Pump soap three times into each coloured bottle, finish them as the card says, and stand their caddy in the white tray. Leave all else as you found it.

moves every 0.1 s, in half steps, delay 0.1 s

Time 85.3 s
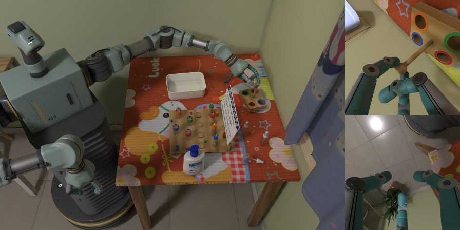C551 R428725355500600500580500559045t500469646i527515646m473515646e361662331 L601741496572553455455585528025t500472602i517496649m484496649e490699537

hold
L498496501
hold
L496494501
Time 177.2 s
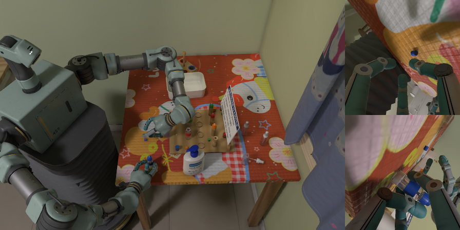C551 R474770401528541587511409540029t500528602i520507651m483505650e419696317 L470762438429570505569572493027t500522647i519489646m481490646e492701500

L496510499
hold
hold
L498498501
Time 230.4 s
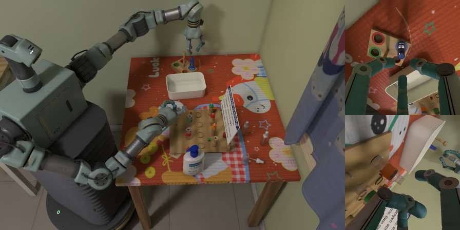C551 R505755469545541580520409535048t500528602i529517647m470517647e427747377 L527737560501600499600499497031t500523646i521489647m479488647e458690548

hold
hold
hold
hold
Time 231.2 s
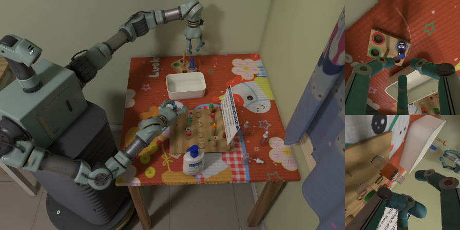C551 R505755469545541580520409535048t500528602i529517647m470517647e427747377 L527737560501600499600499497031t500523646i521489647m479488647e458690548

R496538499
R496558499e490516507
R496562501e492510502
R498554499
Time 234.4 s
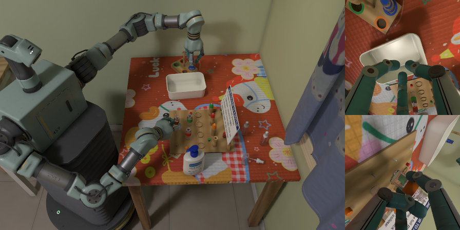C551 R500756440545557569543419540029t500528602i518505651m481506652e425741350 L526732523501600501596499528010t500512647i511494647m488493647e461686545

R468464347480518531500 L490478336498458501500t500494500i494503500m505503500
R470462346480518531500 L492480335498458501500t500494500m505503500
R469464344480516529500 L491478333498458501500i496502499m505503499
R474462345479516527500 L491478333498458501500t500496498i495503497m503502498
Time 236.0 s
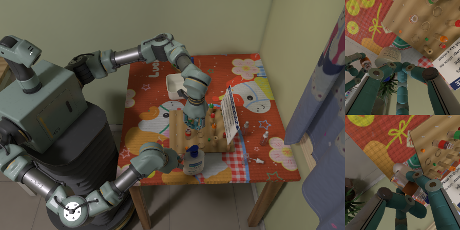C551 R502745389530587540577454544029t500528602i518505651m481506652e427712330 L523720411500600501532499595000t500506647i506496648m493496647e492671470

L494516425498478499500
L495516462498486499500
hold
Lt500496498i494503497
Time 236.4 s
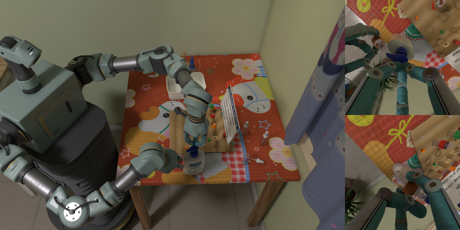C551 R502745389530587540577454544029t500528602i518505651m481506652e427712330 L522722398500600500521500598000t500506647i506496648m493496647e492673462

hold
hold
hold
hold
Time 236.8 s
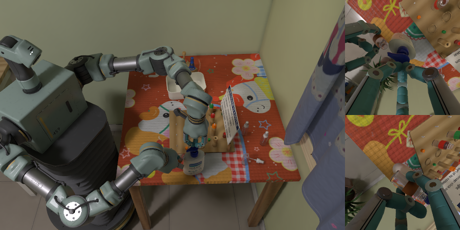C551 R502745389530587540577454544029t500528602i518505651m481506652e427712330 L522723398500600500520500598000t500507647i506496648m493496647e492673461

hold
L499498502
Lm505503497
Lt500496497
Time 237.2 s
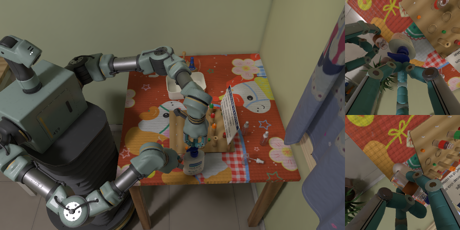C551 R502745389530587540577454544029t500528602i518505651m481506652e427712330 L522723398500600500520500598000t500507647i506496648m493496647e492673461

hold
hold
Lt500496498
hold
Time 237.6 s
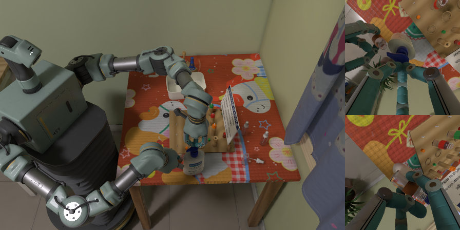C551 R502745389530587540577454544029t500528602i518505651m481506652e427712330 L523723398500600500520500598000t500507647i506496648m493496647e492673461

R500496500 L496502501
R507496502499498498500 L494512500
R514496504498498499500 L494520500
R516496506 L494522500
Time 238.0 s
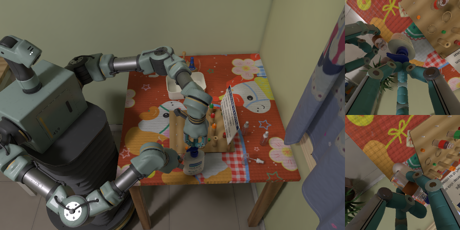C551 R503745389530587540577454544029t500528602i518505651m481506652e427711330 L523724398500600500520500598000t500507647i506496648m493496647e492674462

R514496504498500499500 L496518501
hold
hold
L496498499i495502497
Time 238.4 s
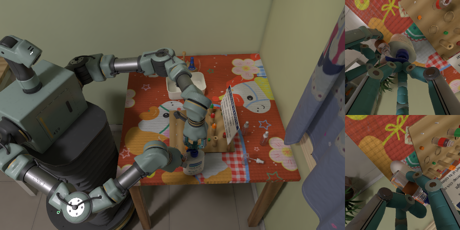C551 R506745390530587539576454545029t500528602i518505651m481506652e429710332 L522727398500600500520500598000t500507647i506496647m493496647e493676462

hold
hold
R496496499
R495494497
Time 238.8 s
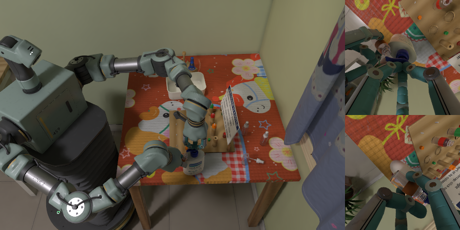C551 R506745390530587539576454545029t500528602i518505651m481506652e429710332 L522727398500600500520500598000t500507647i506496647m493496647e493676462

hold
hold
hold
R498492499 L498500499
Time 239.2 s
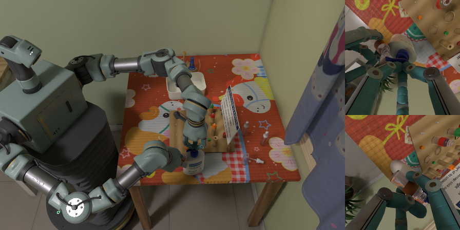C551 R505744390530587539576454545029t500528602i518505651m481506652e429710332 L522727398500600500520500598000t500507647i506496647m493496647e493676462

R498490499 L498504499502500499500
L498508499
L498514499t500496498
R498500501 L498518501
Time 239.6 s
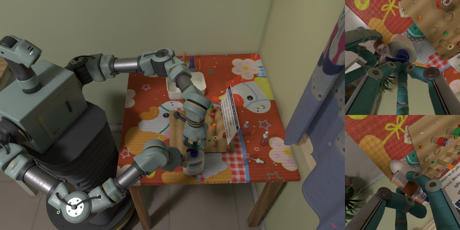C551 R505743390530587539576454545029t500528602i518505651m481506652e429709332 L522728398500600500520500598000t500507647i506496647m493496647e493676462

R498502501 L498522501t500492496i490504495m510505495
R498504501 L498524501t500483490i480511486m520511486
L498526501t500476484i471516476m529516476
R498502499 L500528500t500476484i471516476
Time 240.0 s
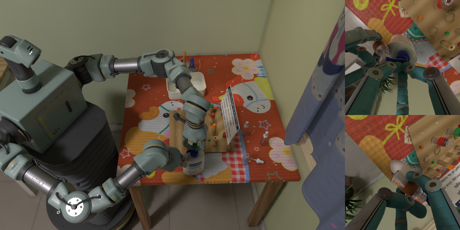C551 R505744390530587539576454545029t500528602i518505651m481506652e429710332 L522729398500600500520500598000t500507646i505497646m494497646e493678462

L500528500
L501526502t500476485
R500498500 L500522500
R500496500 L500506500i471517477
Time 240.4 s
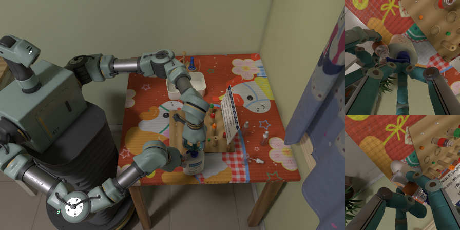C551 R505744390530587539576454545029t500528602i518505651m481506652e429710332 L522730398501600500520500598000t500506646i505497646m494497646e493679462

R500492500 L500488500t500476485i471517476
R500490500 L500478500500500500500
L500476500
L499492502
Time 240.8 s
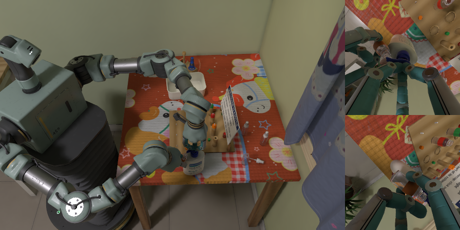C551 R505744390530587539576454545029t500528602i518505651m481506652e429710332 L522728398500600501520499598000t500505646i505497646m494497646e493677461

L497506503
R496498499 L496514501i471518475
R496500499 L496518501
R498504499 L498522501
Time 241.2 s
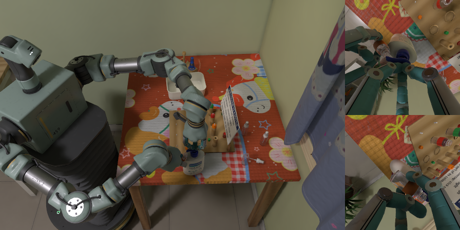C551 R505743390530587539576454545029t500528602i518505651m481506652e429709332 L522728398500600500520500598000t500505646i504496646m494496646e493677462

L498524501
L498526501
R498500501 L498528501
L499528502
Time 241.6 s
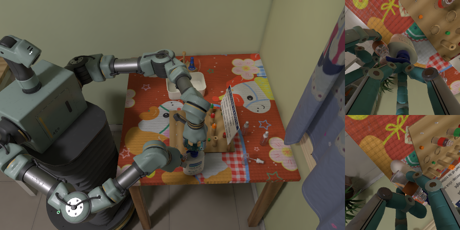C551 R505744390530587539576454545029t500528602i518505651m481506652e429710332 L522730398501600500519500598000t500505646i504496646m494497646e493678462

hold
R500496500 L498510501
R502494499 L498492501
R500492500 L498480501
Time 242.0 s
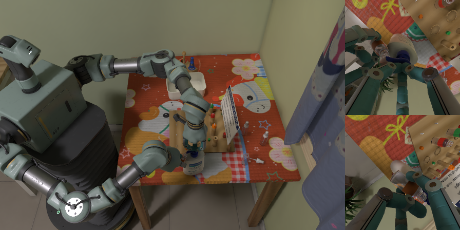C551 R505744390530587539576454545029t500528602i518505651m481506652e429710332 L522730398501600500519500598000t500505646i504496646m494497646e493678462

R498492501 L496476501
L496490501
L496506501
R496498499 L497512503
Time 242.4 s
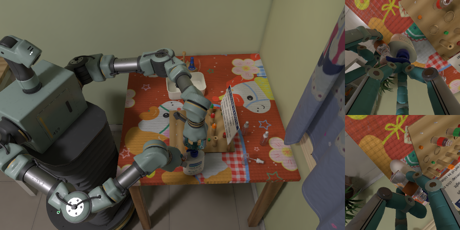C551 R506743390530587539576454545029t500528602i518505651m481506652e429709332 L522728398500600500520500598000t500505646i505496646m494497646e493676462

R496500499 L499518502
R498504499 L498520501
L498524501
R500504500 L498526501
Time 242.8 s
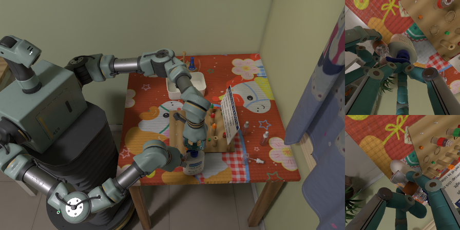C551 R505744390530587539576454545029t500528602i518505651m481506652e429710332 L522729398500600500519500598000t500505646i504496646m494497646e493678462

L499528502
L499526502
L499524502
hold
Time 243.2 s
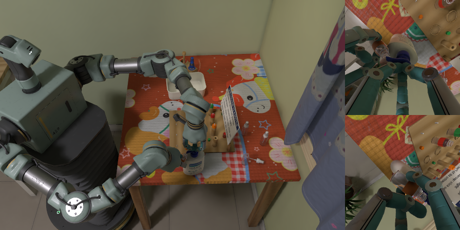C551 R505744390530587539576454545029t500528602i518505651m481506652e429710332 L522730398501600500520500598000t500505646i504496646m494497646e493678462

hold
hold
hold
R502500501
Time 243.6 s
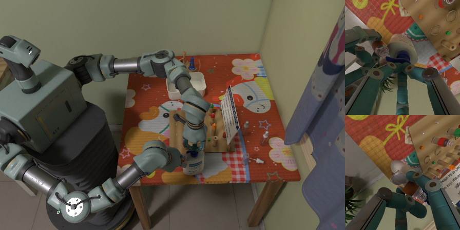C551 R505744390530587539576454545029t500528602i518505651m481506652e429710332 L522730398501600500519500598000t500505646i504496646m494497646e493678462

hold
hold
hold
L498508501i472518476
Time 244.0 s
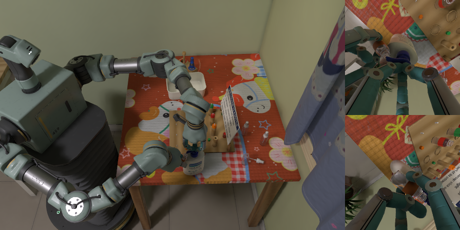C551 R506744390530587539576454545029t500528602i518505651m481506652e429710332 L522730398501600500519500598000t500505646i504496646m494497646e493678462

R496498499 L498490501t500486490i481512485m519511485
R481498491 L498468501t500505498i501501496m500500496
R464496486499498498500 L500454506t500518500i515493500m486492500
R460494487496488493500 L509460524500504500500t500518501i516491501m485491501
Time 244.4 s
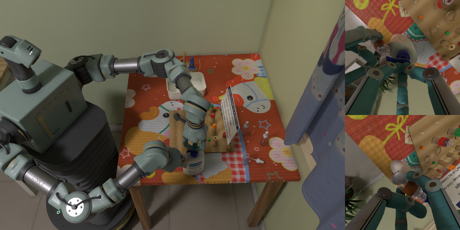C551 R505745390530587539576454545029t500528602i518505651m481506652e429710332 L522728398500600500520500598000t500506646i505496646m494497646e493677461

R466492491492476486500 L521472548500506500500i514492502
R479494498485458477500 L539500580499510498500
R490496501478444469500 L554528603499510498500
R497496503472434463500 L563548617500512500500
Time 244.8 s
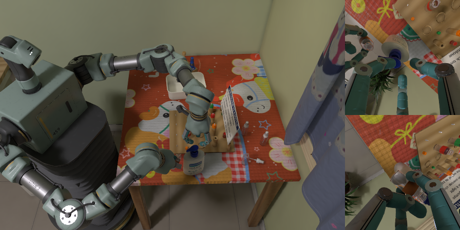C551 R500744388532586539563450559029t500528602i518505651m481506652e425710326 L527724407501600500523500597032t500524647i520488646m479488647e493675470

R499496502471432459500 L564558621500512500500
R497494503469430459500 L563560619500512500500
R497494503469430459500 L563562617500510500500
R497494505471426467500 L558562608502510499500
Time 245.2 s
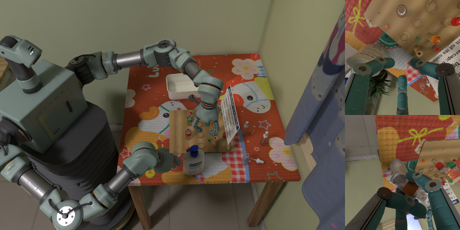C551 R500744388536585538528451583029t500528602i518505651m481506652e424709324 L537733425500600500529500596033t500524647i521488646m479488647e494679481

R500494506476424476500 L550562598502510499500
R500494508481418487500 L536556571
R500496508486416494500 L522546544499506498500
R498496509490414495500 L508526520
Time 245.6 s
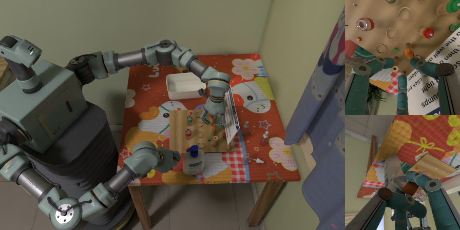C551 R500743390530586541475465590029t500528602i518505651m481506652e426703326 L547745443500600500535500594033t500524647i521488646m479488647e494686490

R498496509494412495500
R498496509500412494500 L496500501
R499496511500414492500
R497498511488418487500
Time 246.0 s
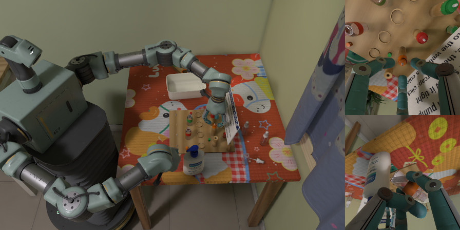C551 R500743391511587548438468572029t500528602i518505651m481506652e430700331 L548748444501600500536500593033t500524647i521488646m479488647e494687491

R494498514473422481500
R493496517464424478500
R493498517462424478500
R493500517461422482500
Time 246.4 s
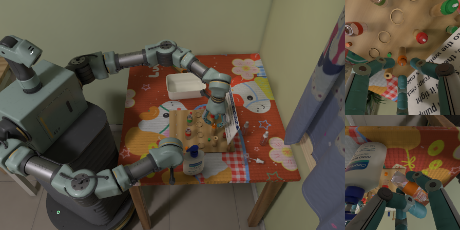C551 R499744393498592540410481538029t500528602i518505651m481506652e435692341 L548748444501600500536500593033t500524647i521488646m479488647e494688491

R492500515462422486500
R492500515462420493500
R494500514463420496500
R494500514465420502500
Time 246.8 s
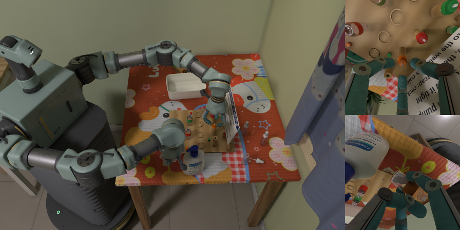C551 R498744396492599513401494490029t500528602i518505651m481506652e440683357 L548748444501600500536500593033t500524647i521488646m479488647e494687491

R491500513466420506500
R491502513469420507500
R490502514474420504500
R487502512488422493500
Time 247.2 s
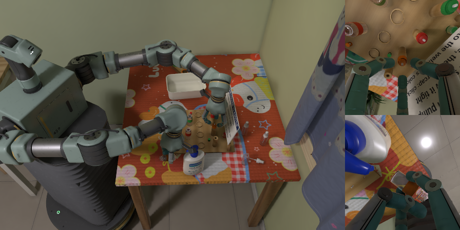C551 R498745398489599489416485448029t500528602i518505651m481506652e442679371 L548748444501600500536500593033t500524647i521488646m479488647e494687491

R486502510498422480500
R484502509506422471500
R483502513509422466500e483498409
R481502514504422463500
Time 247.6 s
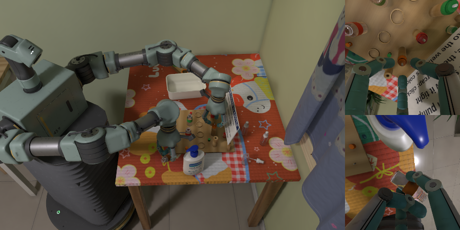C551 R497746399503599484442489419029t500528602i518505651m481506652e440676364 L548748444501600500536500593033t500524647i521488646m479488647e494687491

R482502516499422463500
R482502516494422460500
R483504513490424459500
R483504512483426459500
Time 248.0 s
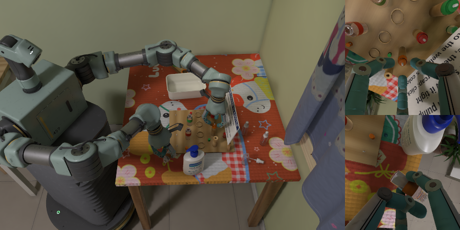C551 R495747402530595492483497402029t500528602i518505651m481506652e437675351 L548748444501600500536500593033t500524647i521488646m479488647e494687491

R485504511479428458500
R485506511474430456500
R483506512472432456500
R479510515480428462500
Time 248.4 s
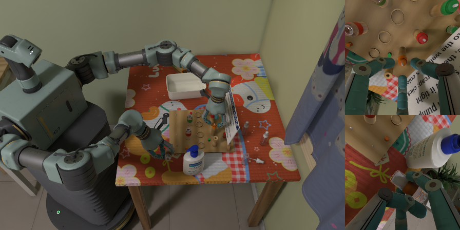C551 R494748404557582501528482406029t500528602i518505651m481506652e433674343 L548748444501600500536500593033t500524647i521488646m479488647e494687491

R478512517491422471500
R476516518501418477500
R476516518506420477500
R479512515505442482500
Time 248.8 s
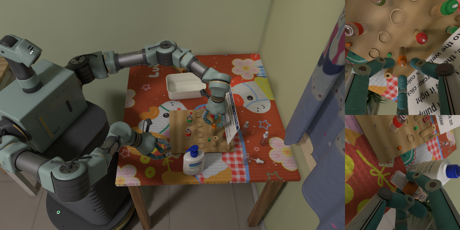C551 R491750408565571526562469428029t500528602i518505651m481506652e429680331 L548748444501600500536500593033t500524647i521488646m479488647e494687491

hold
hold
R496498501
hold
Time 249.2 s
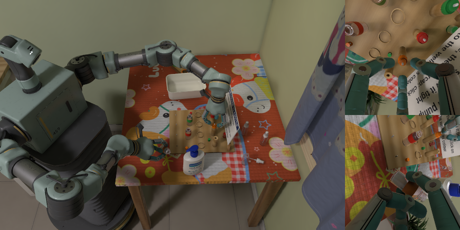C551 R489751410563567539573466440029t500528602i518505651m481506652e427683328 L548748444501600500536500593033t500524647i521488646m479488647e494687491

R497498497500500500500
hold
hold
hold
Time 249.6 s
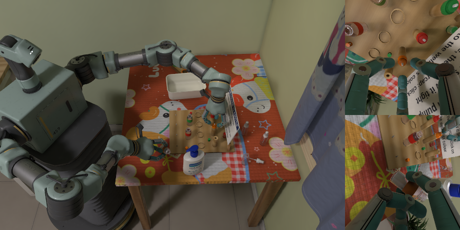C551 R489751410563567539573466441029t500528602i518505651m481506652e427683327 L548748444501600500536500593033t500524647i521488646m479488647e494687491

L496496499
R496496499
hold
L498494499
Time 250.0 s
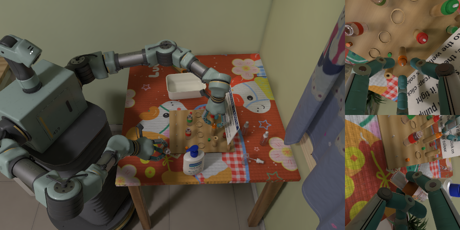C551 R489751410563567539573466441029t500528602i518505651m481506652e427683327 L547748444501600500536500593033t500524647i521488646m479488647e494687491

hold
L498496499
hold
R495500504502488493500
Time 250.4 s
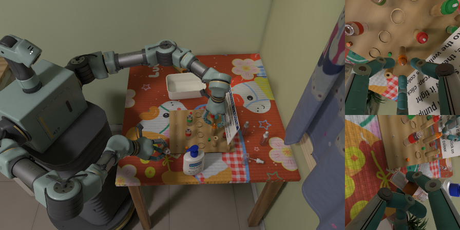C551 R489751410563567539573466440029t500528602i518505651m481506652e427683327 L548748444501600500536500593033t500524647i521488646m479488647e494687491

R488508510504466478500e478560461 L496498499501502502500
R481516514500446465500e465600446 L496500499e502502487
R476520516492438454500e462612449
R476520518481438449500e466602464
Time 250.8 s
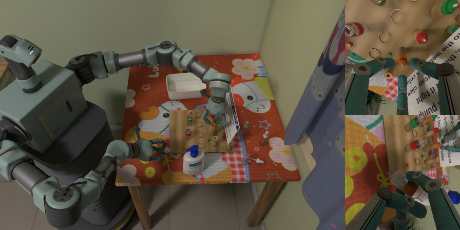C551 R487752412562561550578460452029t500528602i518505651m481506652e424691322 L547748444500600500537500593033t500524647i521488646m479488647e494687490

R475520520471442446500e478578484
R473522523462446445500e483566491
R472526523459448441500e484566496
R472528523457450442500e483570499
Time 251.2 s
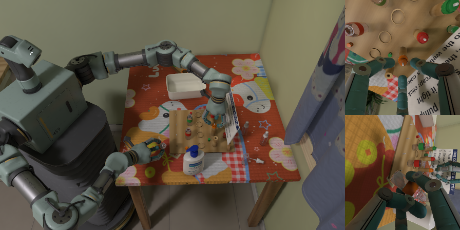C551 R484756415559551563572432487029t500528602i518505651m481506652e419705318 L547748444500600500537500593033t500524647i521488646m479488647e494687490

R474526518459454441500e481568499 L498496499
R479528515465460448500e482562501
R486534508476472463500e480562504
R491538505485484479500
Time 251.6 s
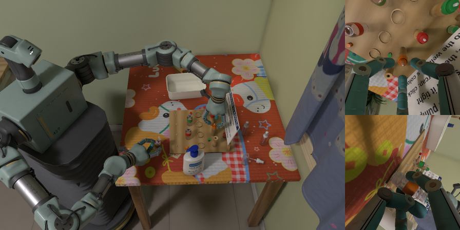C551 R479762419557546568542412525029t500528602i518505650m481506652e415720317 L548748444500600500537500593033t500524647i521488646m479488647e494687490

R495538504493494490500
R496534501
R496530501
R498522499
